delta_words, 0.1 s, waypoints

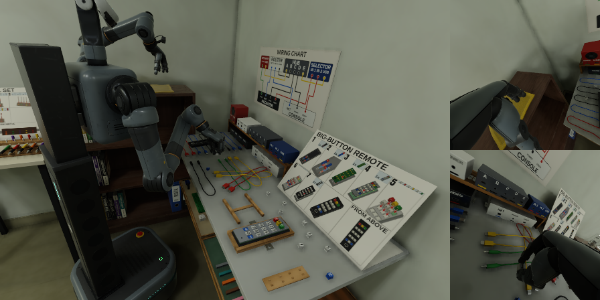R -10 473 934, 8 100 1, 97 -7 -23, 2, tips 16 33 124, 24 58 125, 6 44 73, -13 40 65. L -342 145 1224, 0 100 0, -15 0 -99, 96, tips 17 13 122, 29 -106 123, 6 -107 125, -18 -107 121. Camera 555, 3 44 90, 100 -6 0

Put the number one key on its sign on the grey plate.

R right 32 near 68 ccw 3 close 2t501503499i500497499m500500500r500500501 L right 0 tipaway 0
